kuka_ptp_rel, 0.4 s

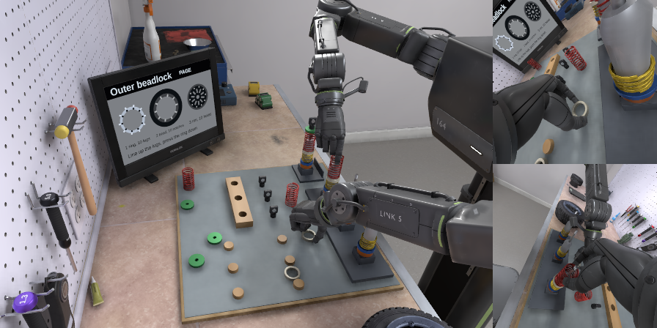R joints 108 51 -110 128 103 -41 3, 374 -58 155, -16 6 -98, 33 94 0, 14, tips 13 21 104, 12 58 105, 6 37 53, -8 36 48, -18 35 43. L joints 94 39 -119 111 71 -26 24, 462 45 24, -5 -5 -100, -51 86 -2, 17, tips 12 -16 104, 13 -55 105, 6 -37 56, -8 -34 50, -18 -33 45. Torso joints 768. Base. Camera 717 581 601, -16 -81 -57, -98 18 3

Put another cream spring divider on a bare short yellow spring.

R: PTP_REL {A1 -0.04, A2 0.03, A3 0.11, A4 -0.05, A5 0.31, A6 -0.13, A7 -0.46}
R: GRIP(0.6)
R: SET_thumb({thumb_x -1.1, thumb_y -10.5, thumb_z 3.2})
R: SET_index({index_x -1.2, index_y 9.6, index_z 3.4})
L: PTP_REL {A1 2.70, A2 0.89, A3 0.60, A4 1.82, A5 3.02, A6 -1.55, A7 -1.00}
L: GRIP(2.1)
L: SET_thumb({thumb_x 0.1, thumb_y 2.4, thumb_z 1.0})
L: SET_index({index_x -1.0, index_y -2.2, index_z 0.9})
L: SET_middle({middle_x 0.0, middle_y -1.0, middle_z -2.2})
L: SET_ring({ring_x -0.9, ring_y -0.9, ring_z -2.8})
L: SET_little({little_x -0.4, little_y -0.8, little_z -1.7})
